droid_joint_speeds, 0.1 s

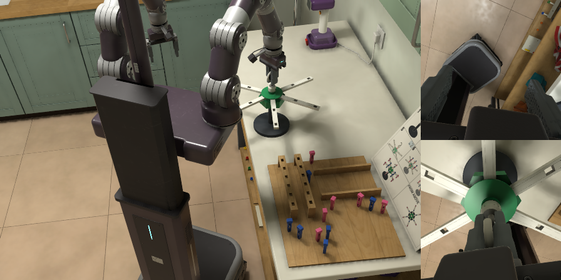R joints 7 24 28 97 0 31 22, 439 -233 234, 0 0 -100, -48 -88 0, 11. L joints 5 16 26 105 0 34 35, 412 219 273, 0 0 -100, 64 -77 0, 94. Torso joints 833. Base. Camera -1031 -707 1363, 65 34 -68, 40 -91 -7

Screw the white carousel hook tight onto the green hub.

[0.00, 0.00, 0.01, -0.01, 0.00, 0.01, 2.18, 1.00, 0.00, 0.00, 0.00, 0.00, 0.00, 0.00, 0.00, 0.00, 0.000, 0.000, 0.000, 0.00]
